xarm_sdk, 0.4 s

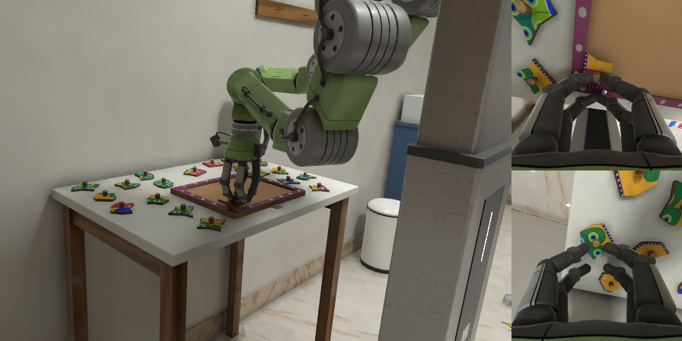R 634 -311 43, 0 0 -100, -30 95 0, 20, tips 18 -18 147, 18 18 147, -18 18 147, -18 -18 147. L 338 86 41, 0 0 -100, 17 -98 0, 7, tips 18 11 146, 18 -13 147, -18 -6 146, -18 6 146. Base. Camera -311 802 363, 62 -74 -26, -75 -66 7
right.set_servo_cartesian([634.4, -311.5, 43.1, 179.9, -0.1, -162.4])
right.set_gripper_position(133)
right.move_thumb(18.4, -17.9, 146.6)
right.move_index(18.4, 17.9, 146.7)
right.move_middle(-18.4, 17.9, 146.7)
right.move_ring(-18.4, -17.9, 146.7)
left.set_servo_cartesian([337.9, 86.5, 40.7, 179.8, 0.1, 10.0])
left.set_gripper_position(49)
left.move_thumb(18.4, 10.7, 146.4)
left.move_index(18.4, -12.5, 146.6)
left.move_middle(-18.4, -5.9, 145.6)
left.move_ring(-18.4, 6.0, 145.6)
base.move(0.0, 0.0, 0.0)

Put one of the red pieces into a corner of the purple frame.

right.set_servo_cartesian([635.3, -311.3, 25.2, 179.9, -0.1, -162.4])
right.set_gripper_position(113)
right.move_thumb(18.4, -14.9, 146.5)
right.move_index(18.4, 14.9, 146.7)
right.move_middle(-18.4, 14.9, 146.7)
right.move_ring(-18.4, -14.9, 146.7)
left.set_servo_cartesian([335.4, 88.2, 29.9, 181.8, -0.1, 9.5])
left.set_gripper_position(39)
left.move_thumb(18.4, 11.8, 146.4)
left.move_index(18.4, -13.5, 146.6)
left.move_middle(-18.4, -6.9, 145.6)
left.move_ring(-18.4, 7.0, 145.6)
